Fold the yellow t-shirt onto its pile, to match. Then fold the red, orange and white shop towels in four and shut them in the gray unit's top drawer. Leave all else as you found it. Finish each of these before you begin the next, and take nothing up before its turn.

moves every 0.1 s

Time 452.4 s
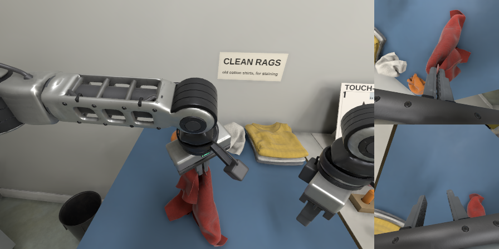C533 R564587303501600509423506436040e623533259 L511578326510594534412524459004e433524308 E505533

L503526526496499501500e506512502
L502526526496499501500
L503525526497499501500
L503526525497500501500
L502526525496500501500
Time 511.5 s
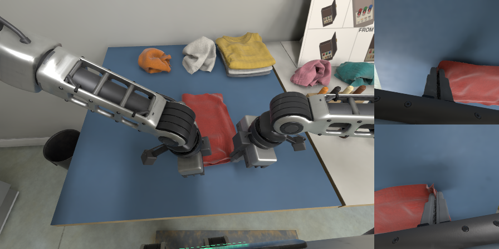C555 R533612304475597505507507401002e615543283 L510611300524597509493493599003e433527304 E495555

R501481505e502489502 L500481504
R501488503 L500488503
L499496501
hold
hold
hold
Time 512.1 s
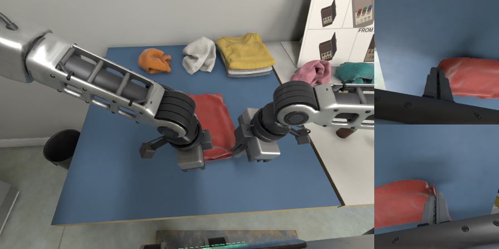C555 R534609306475597505507507401002e615541283 L510608301524597509493493599003e432523304 E495555

R499491509499500500500 L498492509499500501500
R498482518 L497484519
R498478522499500499500 L497479524498500500500
R498480522499500499500 L497480524
R498484523499500500500 L496484525499500500500
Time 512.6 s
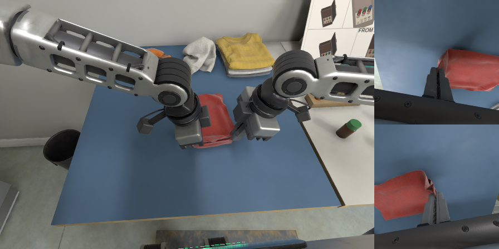C555 R533600315476597503507505400002e613538287 L509599312524597506493495600003e429519303 E495555

R498489524499500500500 L496489526
R497491526499500500500 L496492527499500500500
R497492526 L496493527
R498494526499500499500 L496495527499500501500
R498497527 L497497528499500501500
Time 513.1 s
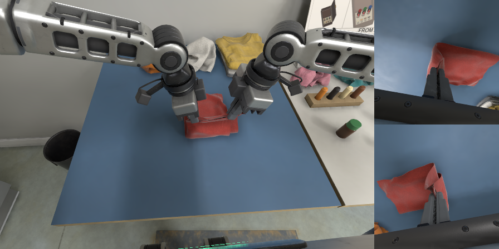C555 R531595328476597501508502400002e608537293 L507595326524597504493497600003e428519303 E495555

R498499527499501500500 L497499528499500500500e507503502
R498500527499501500500 L497500528499500500500
R498503526e486498512 L496503527499500500500
R498505525499500499500 L496506526
R498507525 L496508525499499501500
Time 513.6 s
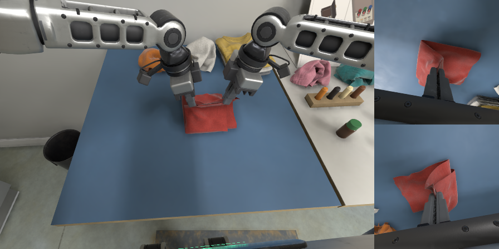C555 R529596342476597498507500400002e601537299 L505596340525597502493499600003e431523304 E495555

R498508524499500500500 L496509525499499501500
R498511523 L497511525499500500500
R499514523499500499500 L497514525
R499515523 L497515524499500501500
R498515522 L496515524
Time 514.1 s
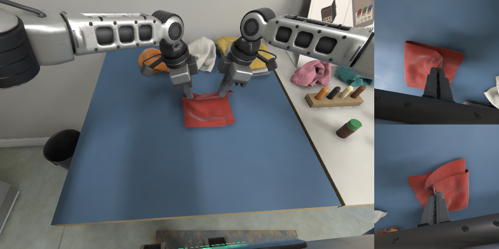C555 R528602355476597496507498400002e592540304 L504602353525597500493502600003e439530304 E495555

R498515519499500500500 L496515520499500501500
R499514516 L497514518
R500514515499500499500 L497513517499500500500
R500513514 L497513515
R500509509 L498509509
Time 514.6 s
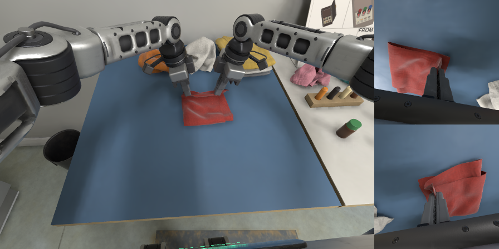C555 R527609363476597494508496400002e582543308 L503609362525597498493504600003e451538304 E495555

L499504504
hold
hold
R502491491 L500491491
R502482482501500500500 L500481480501500501500e466478505
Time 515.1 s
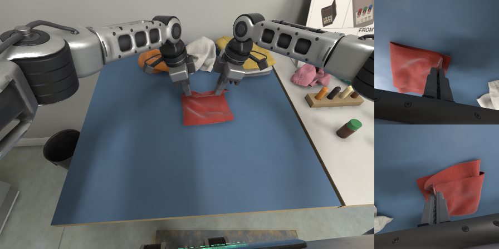C555 R527607361476597495507497400002e582543307 L503607360525597498493503600003e450537303 E495555

R503475476502500500500 L500475473502500501500
R503472472502500500500e529486489 L501473469502499501500
R504470469502501500500e528483489 L502471467502499501500
R504470468502500500500 L502470466502500501500
R503471467502500500500 L501470465502500500500
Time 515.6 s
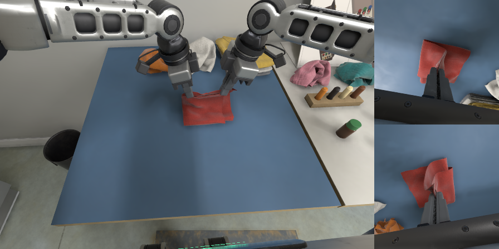C555 R528592346475597499507501400002e597536302 L504592344524597503493499600003e433523304 E495555

R503471467502500499500 L501470465502500500500
R503476468502500499500 L501476467e487477495
R503490473 L502490470501500501500
R503503478501500500500 L502503474501500501500
R503509480 L501508476
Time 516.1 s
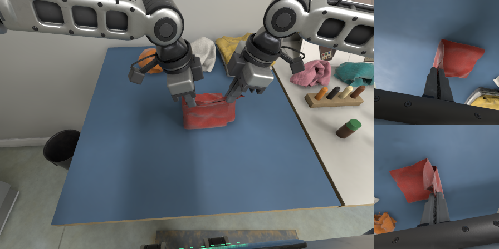C555 R529586332475597503507505400002e605533296 L505586328524597506493496600003e426514302 E495555

R502509483 L500509480
R502511493 L500510491501500501500
R501512504 L499512504
R500511514 L498511513499500500500
R499508518 L498509518
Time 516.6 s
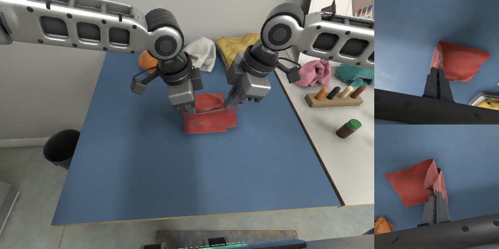C555 R529591333475597502507504400002e606535295 L505591328525597506493496600003e426516302 E495555

R499507520499500499500 L498508520499500501500
R500509521 L498509520499500501500e509507503
R500513522 L497513521e509509503
R499516523499501500500 L497516522499500500500e509514503
R499517523 L497517522e510515503
